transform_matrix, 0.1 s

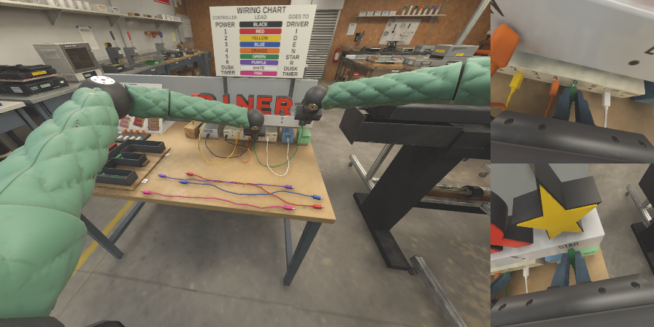R 959 -166 1013, 63 0 -77, 1 -100 0, 12. L 958 70 913, 63 1 -78, 0 -100 -1, 12. Base. Head 8 38. Camera 147 11 1372, 77 11 -62, 14 -99 0
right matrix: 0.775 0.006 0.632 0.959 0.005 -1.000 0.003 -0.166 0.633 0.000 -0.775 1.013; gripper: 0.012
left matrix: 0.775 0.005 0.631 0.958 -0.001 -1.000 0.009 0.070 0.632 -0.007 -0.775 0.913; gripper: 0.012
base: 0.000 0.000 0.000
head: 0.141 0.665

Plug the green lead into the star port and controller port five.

right matrix: 0.764 0.005 0.645 0.967 0.003 -1.000 0.004 -0.166 0.645 -0.001 -0.764 1.013; gripper: 0.000
left matrix: 0.767 0.004 0.642 0.966 0.003 -1.000 0.003 0.071 0.642 0.000 -0.767 0.912; gripper: 0.000
